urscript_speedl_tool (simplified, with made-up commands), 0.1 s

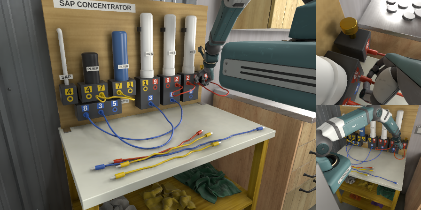R 220 259 1129, -62 75 23, 77 52 37, 4, tips 17 33 107, 18 59 108, 6 45 63. Camera 404, 0 32 95, 100 -1 0

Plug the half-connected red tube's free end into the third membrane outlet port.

speedl(in_tool([-0.061, 0.003, -0.040, -0.01, 0.03, 0.02]), a=5)
rq_move(235)
set_thumb([0.000, 0.000, 0.000])
set_index([0.000, 0.000, 0.000])
set_middle([0.000, 0.000, 0.000])
